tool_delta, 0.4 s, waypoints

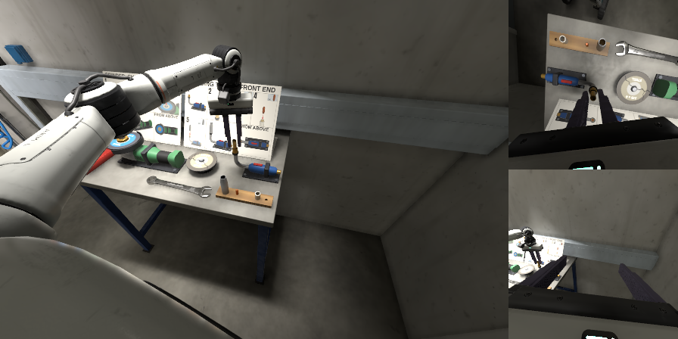R 363 46 118, 3 29 96, 99 9 -6, 128. L -71 373 534, 0 100 0, -100 0 -8, 23. Base. Head 25 43. Camera 514, 0 69 73, 100 0 0

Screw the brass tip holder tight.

L500500500500500389500 B500500500 E500500
